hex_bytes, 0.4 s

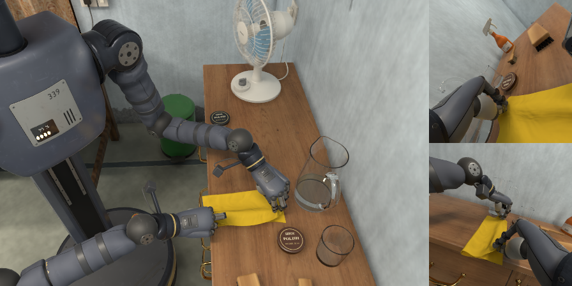R -10 822 477, 34 82 47, 93 -37 -2, 0, tips 11 47 124, 24 47 125, 7 67 124, -10 42 60, -21 40 54. L 180 819 502, 35 93 -15, -50 32 81, 0, tips 15 -38 125, 23 -46 124, 7 -49 126, -10 -43 56, -22 -42 51. Camera 859, 0 74 68, 100 0 0

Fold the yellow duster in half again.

7AE7DF82F800800800FFF8008008008008008008008008008008008008008008008487CE8988C27618CFFFF800800800800800800800800800800800800800800800
